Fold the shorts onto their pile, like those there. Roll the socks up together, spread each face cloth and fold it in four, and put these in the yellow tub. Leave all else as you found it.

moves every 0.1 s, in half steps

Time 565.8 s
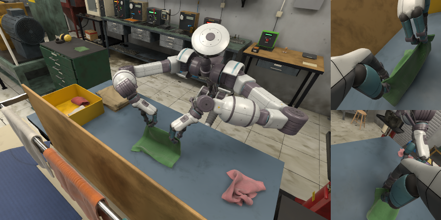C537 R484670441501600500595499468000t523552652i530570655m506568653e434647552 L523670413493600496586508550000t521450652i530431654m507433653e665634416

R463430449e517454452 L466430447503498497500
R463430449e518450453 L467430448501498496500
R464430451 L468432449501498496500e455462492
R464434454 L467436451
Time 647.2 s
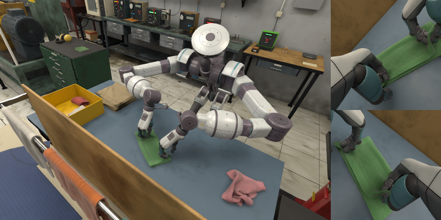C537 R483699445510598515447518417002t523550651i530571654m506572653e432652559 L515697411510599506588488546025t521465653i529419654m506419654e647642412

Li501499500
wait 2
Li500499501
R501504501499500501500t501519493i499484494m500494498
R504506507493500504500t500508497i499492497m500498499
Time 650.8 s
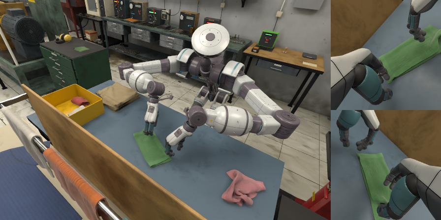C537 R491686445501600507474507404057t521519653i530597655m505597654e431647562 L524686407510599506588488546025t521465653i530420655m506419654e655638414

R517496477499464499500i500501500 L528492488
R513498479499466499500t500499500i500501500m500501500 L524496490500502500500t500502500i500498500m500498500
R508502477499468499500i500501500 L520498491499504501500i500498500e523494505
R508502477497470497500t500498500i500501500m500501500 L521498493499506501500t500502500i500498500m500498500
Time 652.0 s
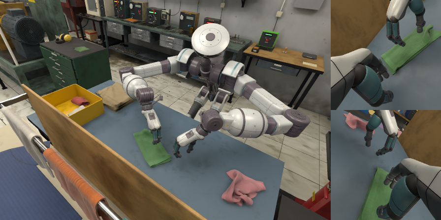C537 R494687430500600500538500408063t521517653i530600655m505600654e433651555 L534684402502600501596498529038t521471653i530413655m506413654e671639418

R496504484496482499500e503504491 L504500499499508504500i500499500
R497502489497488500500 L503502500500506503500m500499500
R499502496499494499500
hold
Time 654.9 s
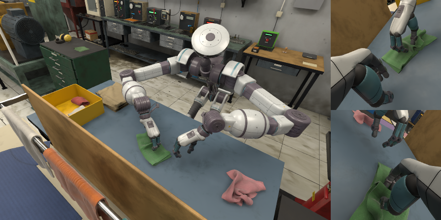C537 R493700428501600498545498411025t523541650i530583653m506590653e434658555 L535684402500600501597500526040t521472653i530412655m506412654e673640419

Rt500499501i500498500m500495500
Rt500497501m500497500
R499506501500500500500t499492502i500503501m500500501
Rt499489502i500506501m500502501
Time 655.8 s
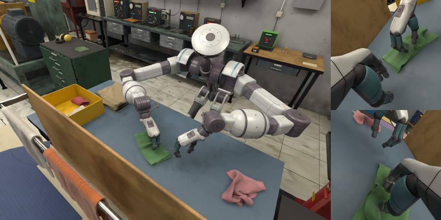C537 R493699428501600498545497411036t521530653i530586655m506587655e434658556 L535684402500600501597500526040t521472653i530412655m506412654e673640419

Rt501511498i500493499m500497499
Rt502518496i500488497m500494498
Rt502525492i500484495m500492497
R500508500499500499500t502519494i500487496m500493498
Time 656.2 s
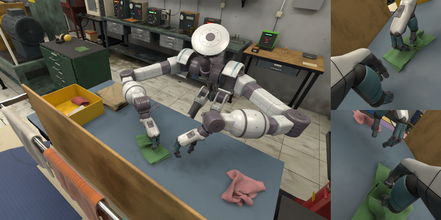C537 R493700428501600498545497411010t523548649i530575652m506581652e434658556 L535684402500600501597500526040t521472653i530412655m506412654e673640419

Rt501515495i500490497m500494499
hold
Rt501511497m500495500
Rt501514495i499488497m500494499
hold
Rt501516494i500486496m500493498
Rt501517494i500486496
Rt501518493i500485495m500493498
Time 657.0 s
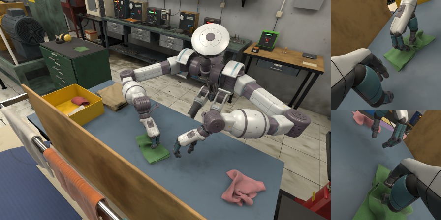C537 R493700428501600496545496411006t523549650i530574653m506577653e434659556 L535684402500600501597500526040t521472653i530412655m506412654e673640419

Rt501519493
Ri500485495
Ri499484495m501493498
Rt501520493
Rt501520492m500492497
Rt501521492i500483494m500492497
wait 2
R499502501
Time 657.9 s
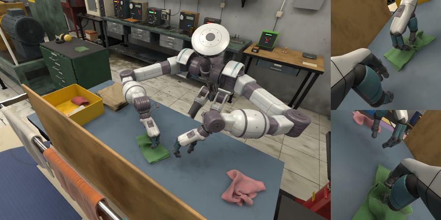C537 R493700428502600496545496411005t523549651i529573654m506575653e434659556 L535684402500600501597500526040t521472653i530412655m506412654e673640419

R499494501t502522491
R500482500
R500470500i500482493
R500458500m501492497
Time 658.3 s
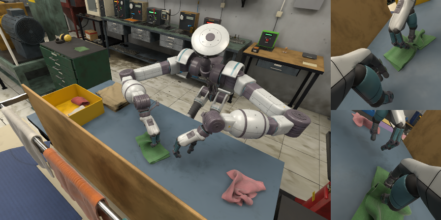C537 R493695428501600497545497411005t523548651i530573654m506574653e434657556 L534684402500600501597500526040t521472653i530412655m506412654e673640419

R500452500
R500446500t501522491e497470494
R499440501e497466494
R497432503e497464494
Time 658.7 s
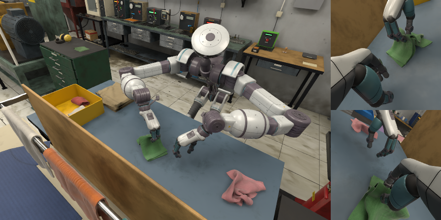C537 R493684428501600497545497411005t524548651i530573654m506574653e433652555 L535684402500600501597500526040t521472653i530412655m506412654e673640419

R496428504e499466493
R494422503e499462493
R493422504e499462496
R494426506e499464496
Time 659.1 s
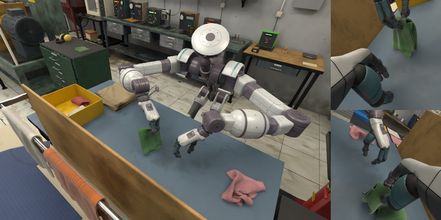C537 R492671429501600497545497411005t524548651i530573654m506574653e433645554 L535684402500600501597500526040t521472653i530412655m506412654e673640419

R494432506e499468499
R496450504
R497464503
R500484500
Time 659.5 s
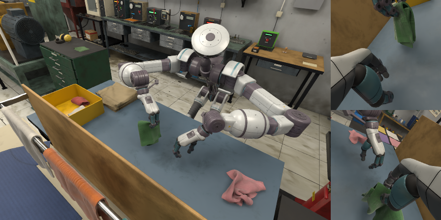C537 R491660430501600497545497411005t524548651i530573654m506574653e433640553 L535684402500600501597500526040t521472653i530412655m506412654e673640419

R499492499
hold
hold
hold
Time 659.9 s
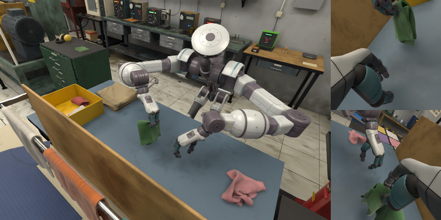C537 R491659430501600497545497411005t524548651i530573654m506574653e433639553 L535684402500600501597500526040t521472653i530412655m506412654e673640419

hold
hold
hold
hold
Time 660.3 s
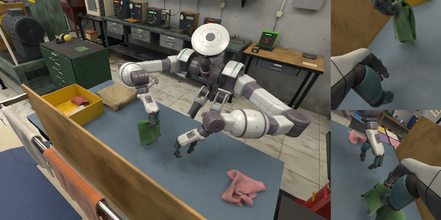C537 R491659430501600497545497411005t524548651i530573654m506574653e433639553 L535684402500600501597500526040t521472653i530412655m506412654e673640419

hold
hold
hold
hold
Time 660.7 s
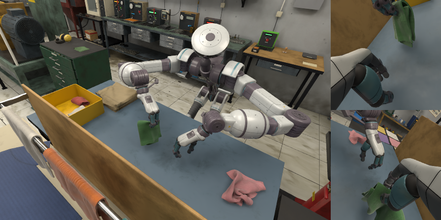C537 R491659430501600497545497411005t524548651i530573654m506574653e433639553 L535684402500600501597500526040t521472653i530412655m506412654e673640419

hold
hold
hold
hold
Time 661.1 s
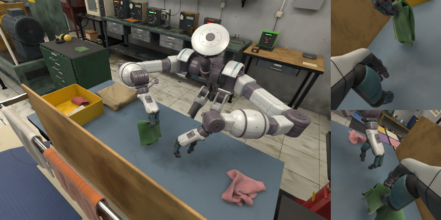C537 R491659430501600497545497411005t524548651i530573654m506574653e433639553 L535684402500600501597500526040t521472653i530412655m506412654e673640419

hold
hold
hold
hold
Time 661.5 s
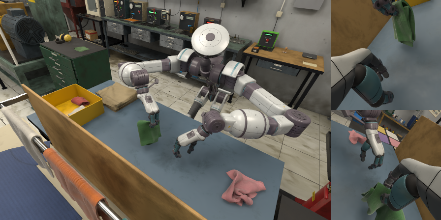C537 R491659430501600497545497411005t524548651i530573654m506574653e433639553 L535684402500600501597500526040t521472653i530412655m506412654e673640419

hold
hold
R487490507500502500500
R473480516500506500500
R455466529501512499500
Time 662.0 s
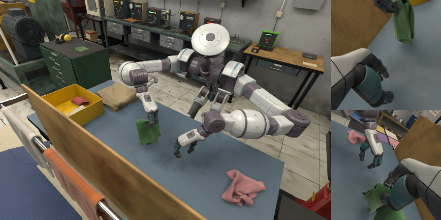C537 R488657431501600497543497410005t524548651i530573654m506574653e432639555 L535684402500600501597500526040t521472653i530412655m506412654e673640419

R445458536503514500500
R434452542503516500500e485470550
R430452546504518501500e485466555
R425452547501520501500
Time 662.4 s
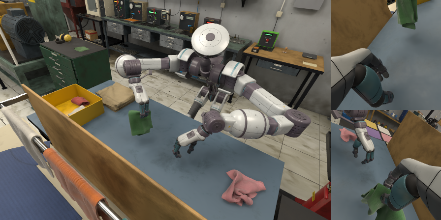C537 R478650438501600498535498406005t523548651i530573654m506574654e429634565 L535684402500600501597500526040t521472653i530412655m506412654e673640419

R424454546501520501500
R423456547501518501500
R423460547503518500500e492478551
R421468549503520500500e492482557
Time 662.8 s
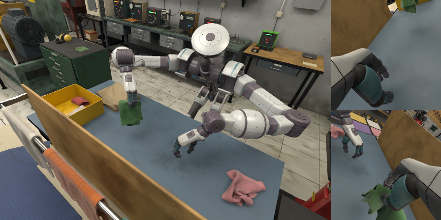C537 R460640448501600499520499402005t522548651i530573654m506574654e427630576 L535684402500600501597500526040t521472653i530412655m506412654e673640419

R418470549501520501500e493484555
R418476549501520501500e495492551
R418480549501520501500e496492552
R416486552501522501500t503523491e496498555
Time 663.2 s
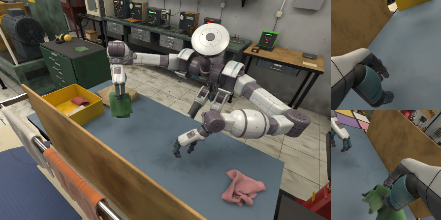C537 R444635458500600500506500400005t522548651i530573654m506574654e426628587 L535684402500600501597500526040t521472653i530412655m506412654e673640419

R414486553500522500500e498498557
R413488554500522500500e499498555
R411484553499522501500e500494554
R409490556499522501500e502498552 Le500498500
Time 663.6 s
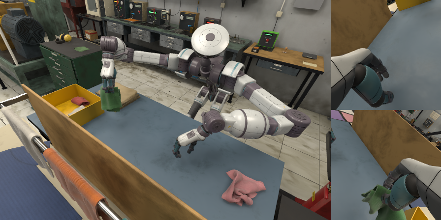C537 R426632469500600500491500400005t521548651i530573654m506574654e426627598 L534684402500600501597500526040t521472653i530412655m506412654e673640419

R407490555499524501500
R407488555499524501500
R407494557499524501500
R406492556499524501500e505496541
